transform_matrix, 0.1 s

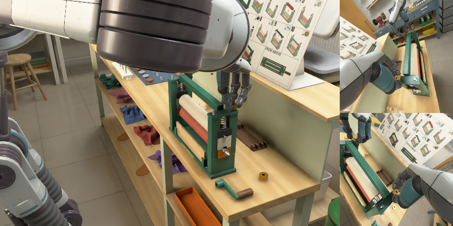R 561 -253 235, 0 0 -100, 91 42 0, 16, tips 20 40 152, 34 76 153, 9 77 153. L 564 52 235, 1 0 -100, -48 88 0, 15, tips 26 -41 153, 34 -79 155, 8 -73 153. Base. Camera 77 -1001 672, 32 82 -47, 92 -38 -4
right matrix: -0.422 0.906 0.001 0.561 0.906 0.422 -0.001 -0.253 -0.001 0.000 -1.000 0.235; gripper: 0.016; thumb: 0.020 0.040 0.152; index: 0.034 0.076 0.153; middle: 0.009 0.077 0.153
left matrix: -0.878 -0.479 0.010 0.564 -0.479 0.878 0.004 0.052 -0.011 -0.002 -1.000 0.235; gripper: 0.015; thumb: 0.026 -0.041 0.153; index: 0.034 -0.079 0.155; middle: 0.008 -0.073 0.153
base: 0.000 0.000 0.000

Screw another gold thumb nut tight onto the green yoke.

right matrix: -0.417 0.909 0.003 0.563 0.909 0.417 0.001 -0.252 0.000 0.003 -1.000 0.234; gripper: 0.001; thumb: 0.031 0.076 0.136; index: 0.031 0.061 0.147; middle: 0.008 0.062 0.147
left matrix: -0.901 -0.434 0.008 0.562 -0.433 0.901 0.003 0.050 -0.008 -0.001 -1.000 0.235; gripper: 0.000; thumb: 0.023 -0.078 0.136; index: 0.031 -0.056 0.146; middle: 0.008 -0.061 0.146
